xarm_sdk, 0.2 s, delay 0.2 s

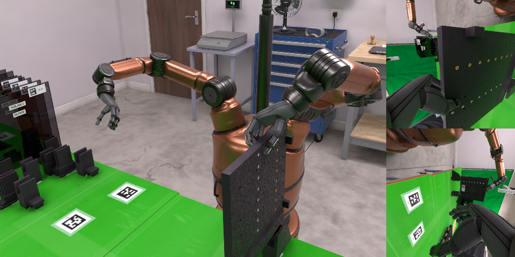R 439 -422 234, 67 0 -75, 1 100 1, 71, tips 13 -2 104, 18 81 105, 3 81 105, -11 81 102. L 593 269 386, 65 7 -76, 8 98 16, 1, tips 12 -32 104, 18 -46 105, 3 -45 106, -10 -54 101. Camera 1243 542 768, -74 -52 -42, -56 83 -4
right.set_servo_cartesian([438.8, -421.7, 234.4, 179.1, 41.8, 178.9])
right.set_gripper_position(748)
right.move_thumb(12.7, -2.4, 104.2)
right.move_index(17.6, 80.9, 105.3)
right.move_middle(3.2, 81.4, 105.2)
right.move_ring(-10.5, 81.2, 102.5)
left.set_servo_cartesian([593.4, 269.3, 386.4, 168.2, 39.4, 167.9])
left.set_gripper_position(12)
left.move_thumb(12.1, -31.8, 104.3)
left.move_index(17.6, -46.1, 105.3)
left.move_middle(3.1, -45.0, 105.6)
left.move_ring(-10.2, -53.8, 101.4)

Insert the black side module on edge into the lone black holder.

right.set_servo_cartesian([438.4, -421.9, 234.5, 179.1, 41.8, 178.8])
right.set_gripper_position(753)
right.move_thumb(12.5, -2.9, 104.3)
right.move_index(17.6, 81.3, 105.2)
left.set_servo_cartesian([594.0, 266.8, 386.3, 167.6, 39.4, 168.0])
left.set_gripper_position(0)
left.move_thumb(8.8, -62.4, 86.2)
left.move_index(16.2, -27.4, 96.2)
left.move_middle(3.6, -39.7, 103.3)
left.move_ring(-9.6, -47.5, 99.2)
